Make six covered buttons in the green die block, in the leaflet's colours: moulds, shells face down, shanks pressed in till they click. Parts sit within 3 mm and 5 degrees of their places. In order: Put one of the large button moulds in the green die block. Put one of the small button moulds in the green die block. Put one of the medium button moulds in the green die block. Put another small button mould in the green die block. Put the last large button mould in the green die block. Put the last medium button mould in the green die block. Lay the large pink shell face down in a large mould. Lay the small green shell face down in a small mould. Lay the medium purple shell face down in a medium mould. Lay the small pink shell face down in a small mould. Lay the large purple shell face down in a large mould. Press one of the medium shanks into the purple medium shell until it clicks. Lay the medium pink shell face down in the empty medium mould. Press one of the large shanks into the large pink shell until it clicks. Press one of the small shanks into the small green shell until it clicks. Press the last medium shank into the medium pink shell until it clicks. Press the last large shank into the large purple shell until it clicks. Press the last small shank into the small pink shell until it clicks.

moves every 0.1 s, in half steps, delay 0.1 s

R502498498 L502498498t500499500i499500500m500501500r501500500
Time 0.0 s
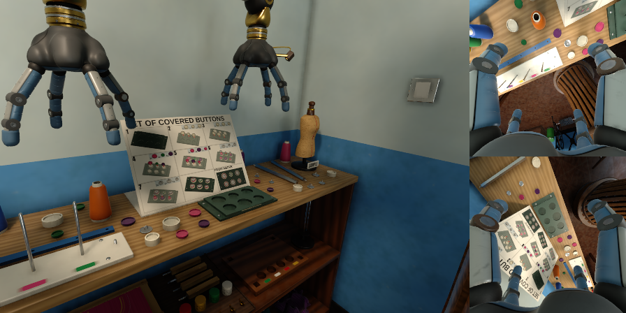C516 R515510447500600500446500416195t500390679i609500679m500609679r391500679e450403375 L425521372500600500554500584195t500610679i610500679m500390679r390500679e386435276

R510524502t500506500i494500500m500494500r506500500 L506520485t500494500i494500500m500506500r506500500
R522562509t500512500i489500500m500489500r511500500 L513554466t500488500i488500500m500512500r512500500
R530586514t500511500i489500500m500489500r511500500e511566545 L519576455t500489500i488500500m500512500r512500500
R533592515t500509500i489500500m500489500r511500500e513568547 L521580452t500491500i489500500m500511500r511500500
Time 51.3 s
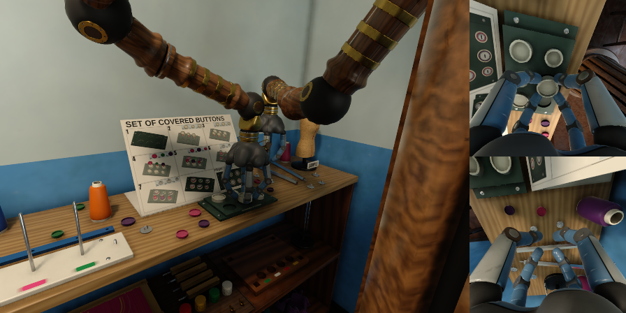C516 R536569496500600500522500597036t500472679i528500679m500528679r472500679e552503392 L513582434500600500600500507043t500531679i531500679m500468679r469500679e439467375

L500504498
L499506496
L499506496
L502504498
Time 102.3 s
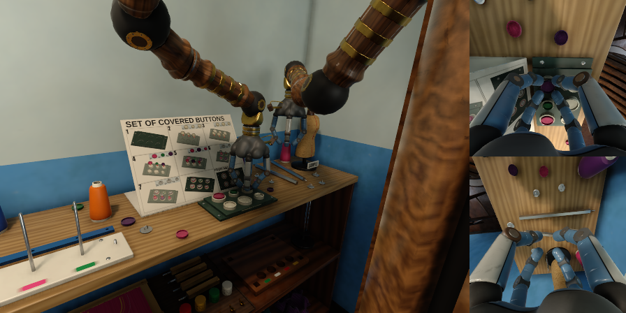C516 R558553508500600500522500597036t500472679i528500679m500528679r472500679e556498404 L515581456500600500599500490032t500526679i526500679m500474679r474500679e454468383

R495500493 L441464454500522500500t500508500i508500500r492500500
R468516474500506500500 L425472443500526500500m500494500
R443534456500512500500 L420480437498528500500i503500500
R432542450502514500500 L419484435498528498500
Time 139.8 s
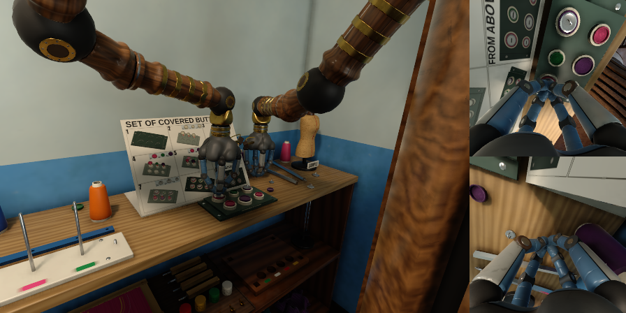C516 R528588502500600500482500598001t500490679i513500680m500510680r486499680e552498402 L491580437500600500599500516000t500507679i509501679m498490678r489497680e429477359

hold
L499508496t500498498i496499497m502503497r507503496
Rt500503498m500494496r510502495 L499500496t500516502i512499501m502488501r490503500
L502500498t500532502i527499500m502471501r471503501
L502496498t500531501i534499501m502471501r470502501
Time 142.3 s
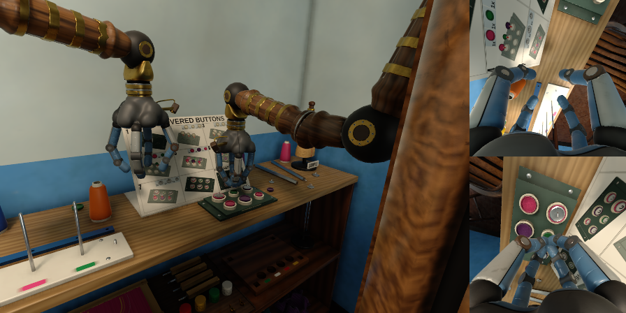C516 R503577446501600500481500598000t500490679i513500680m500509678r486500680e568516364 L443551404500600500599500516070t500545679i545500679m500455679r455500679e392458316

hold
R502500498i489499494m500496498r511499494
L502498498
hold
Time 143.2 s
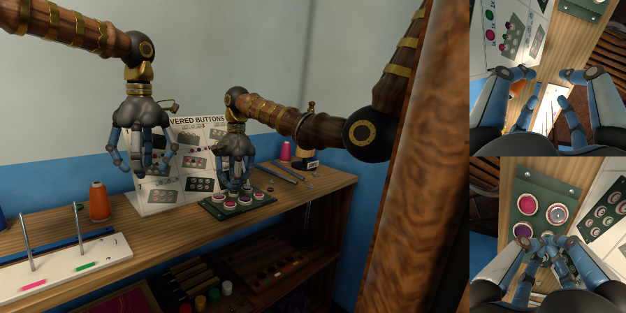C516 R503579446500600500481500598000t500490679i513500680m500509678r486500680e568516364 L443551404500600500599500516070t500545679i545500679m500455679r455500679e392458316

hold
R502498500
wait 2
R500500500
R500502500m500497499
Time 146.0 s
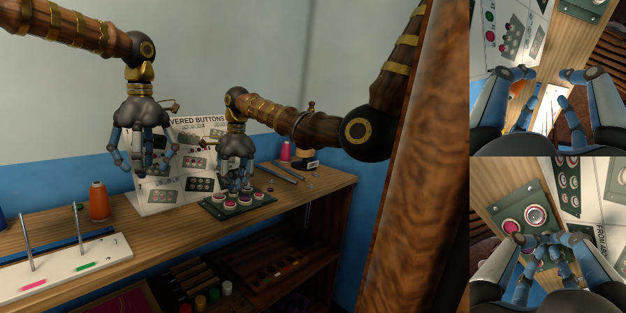C516 R503579446500600500554500584016t500482679i519500679m500518679r481500679e566515362 L444551404500600500599500516070t500545679i545500679m500455679r455500679e392458316

hold
Rt500505500i494500499m500495500r506500499
Rr506500500
Rt500505500i494500500m500495500
Rt500505500i495500500m500494500r505500500
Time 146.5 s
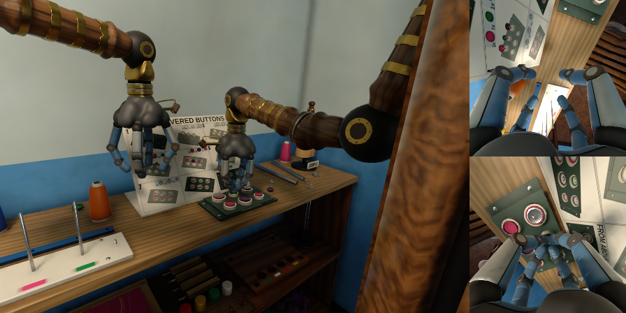C516 R503579446500600500553500585010t500485679i515500679m500515679r484500679e566515362 L444551404500600500599500516070t500545679i545500679m500455679r455500679e392458316

Rt500505500i495500500m500495500r506500500
Rt500505499i494500499m500494499r506500499
Rt500505499i497500498r503500498
Rt500504497i493500496m500493496r507500496
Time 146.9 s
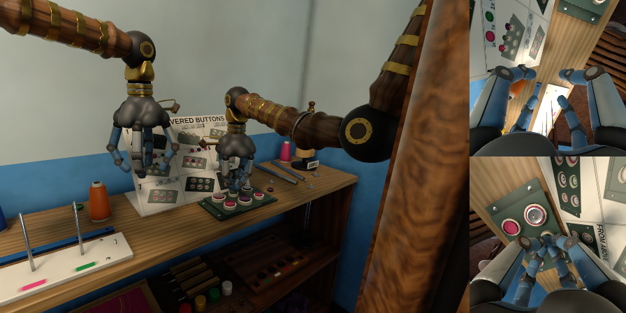C516 R503579446500600500553500585004t500489680i512500681m500512681r488500681e566515362 L444551404500600500599500516070t500545679i545500679m500455679r455500679e392458316

R502502498t500504497
R502506500t500505497i492500496m500492496r509500496
R502510500r508500496
R504514499
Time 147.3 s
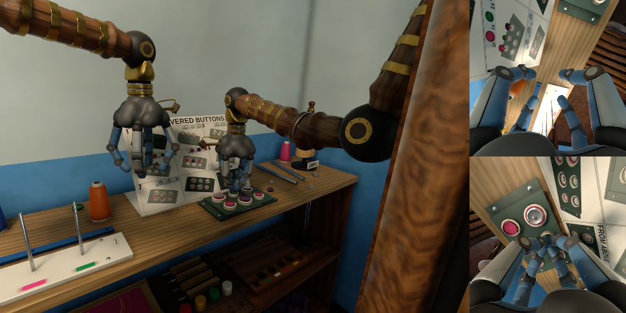C516 R503580446500600500553500585002t500489679i512500680m500511680r488500680e566515362 L444551404500600500599500516070t500545679i545500679m500455679r455500679e392458316

R504514499
Rt500506497i489500495m501491495r512499495
Rm501491495r512499494
hold
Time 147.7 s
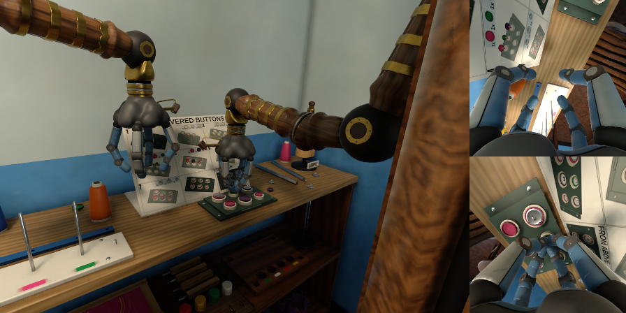C516 R503580446500600500553500585000t500491679i512499680m499509679r487501681e566515362 L444551404500600500599500516070t500545679i545500679m500455679r455500679e392458316

R504510497i488501494r513498493
R504506497t500503499i494501497m501496498r506499497
R504502497t500499500i499500500m500501500r500499500
R504500497i501500500r499500500
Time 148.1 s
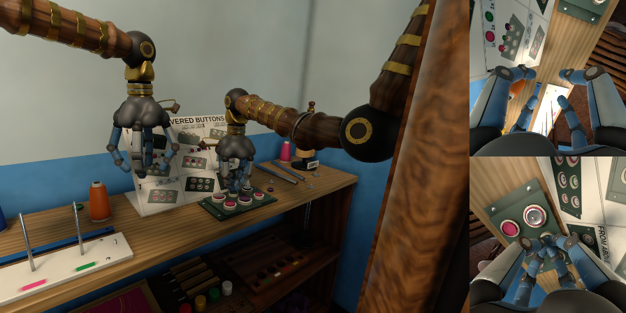C516 R503580446500600500553500585000t500490679i513500680m499509679r487502681e566515362 L444551404500600500599500516070t500545679i545500679m500455679r455500679e392458316

R504500499t500498500i502500500m500502500r498500500
R504492499t500498500i502500499m500502500r498500500
R504480497t500497500i502500499m500503500r497500500
R523474505500496500500t500492500i507500499m501509500r493499499
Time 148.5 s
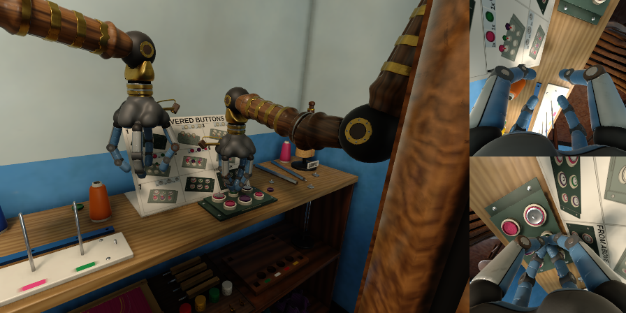C516 R503579446500600500553500585003t500488679i515500680m499511679r485502681e566515362 L444551404500600500599500516070t500545679i545500679m500455679r455500679e392458316

R557476518500488500500t500491499i507500499m501510499
R583482528500480500500t500493500m501509500r495499499
R590490535500476500500r498499499
R591498539500476500500i501500500
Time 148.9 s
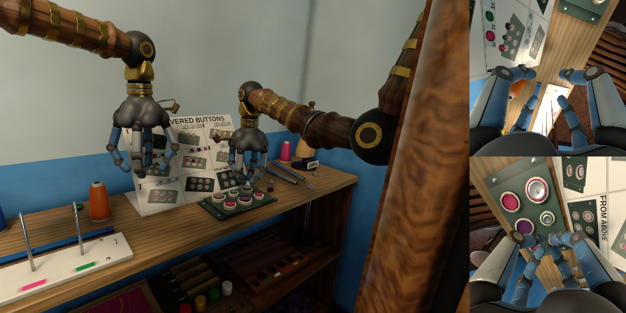C516 R516574450500600500543500590021t500479679i521500679m500520679r479501680e571517363 L444551404500600500599500516070t500545679i545500679m500455679r455500679e392458316

R589502539498476500500
R589502539500476500500
R589502539500476500500
R591502539500476500500
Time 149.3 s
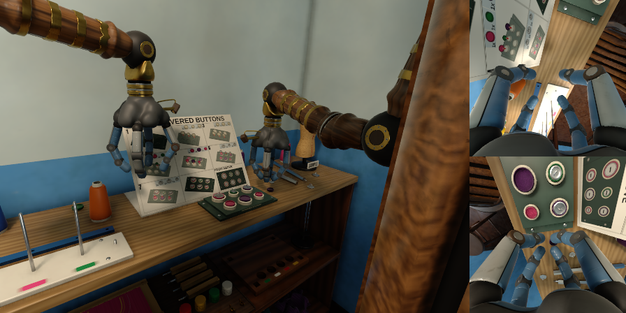C516 R536575459500600500525500597023t500479679i522500679m500522679r479500679e578518365 L444551404500600500599500516070t500545679i545500679m500455679r455500679e392458316

R591502539500476500500
R591502539502476500500
R589500539502476498500e491496518
R589500537502476498500e483494521
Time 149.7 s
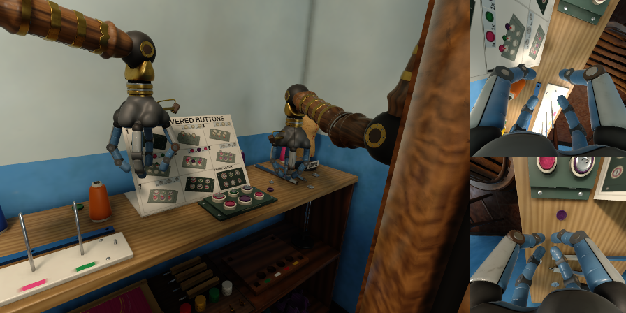C516 R556575468499600500507500600023t500479679i522500679m500522679r479500679e581518367 L444551404500600500599500516070t500545679i545500679m500455679r455500679e392458316

R589498537502476500500
R587496538502476500500
R582496534500478498500
R560498525500484498500
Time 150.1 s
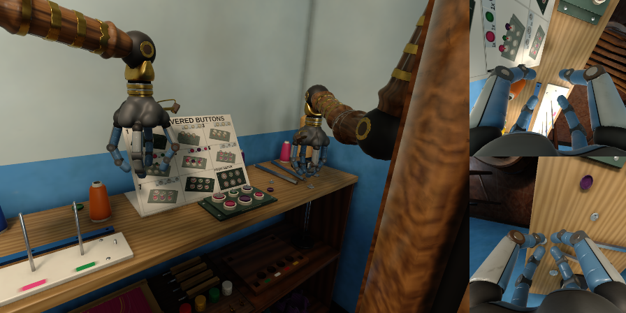C516 R575575477499600500488500599023t500479679i522500679m500522679r479500679e579517372 L444551404500600500599500516070t500545679i545500679m500455679r455500679e392458316

R528498510
R504498501
hold
hold
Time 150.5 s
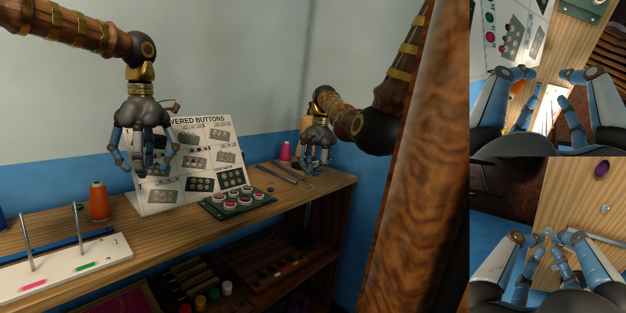C516 R581575479499600499483501598023t500479679i522500679m500522679r479500679e578516376 L444551404500600500599500516070t500545679i545500679m500455679r455500679e392458316

hold
hold
R500498498
hold
hold
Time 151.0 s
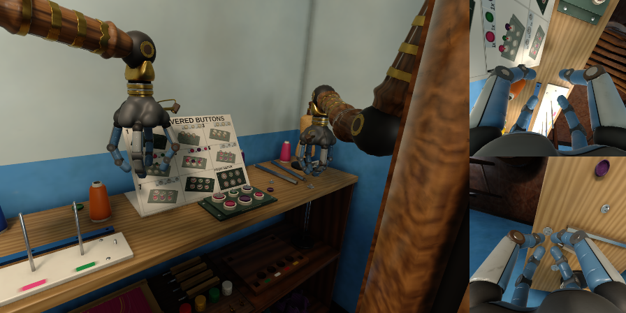C516 R580575479500600499483501599023t500479679i522500679m500522679r479500679e578516376 L444551404500600500599500516070t500545679i545500679m500455679r455500679e392458316

hold
R502534498500506500500
R502564498502510500500
R502558498502508500500
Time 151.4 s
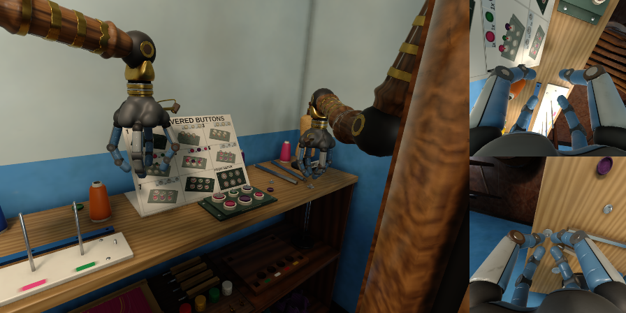C516 R580580479500600499486501599023t500479679i522500679m500522679r479500679e578516376 L444551404500600500599500516070t500545679i545500679m500455679r455500679e392458316

R500538498
R502524498
R502514498
R502506498
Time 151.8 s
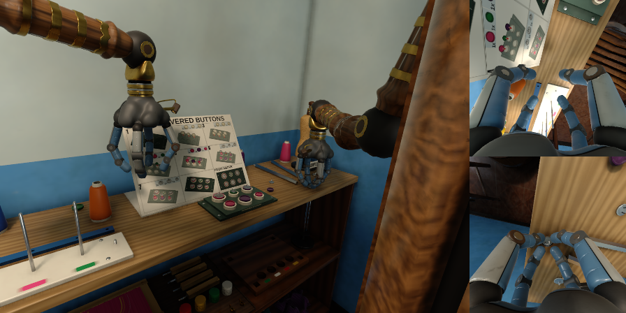C516 R580588479500600500488500599023t500479679i522500679m500522679r479500679e579516375 L444551404500600500599500516070t500545679i545500679m500455679r455500679e392458316

hold
hold
Rt500504500i497500500m500497500r503500500
Rt500506500i495500500m500495500r505500500
Ri495500500m500495500
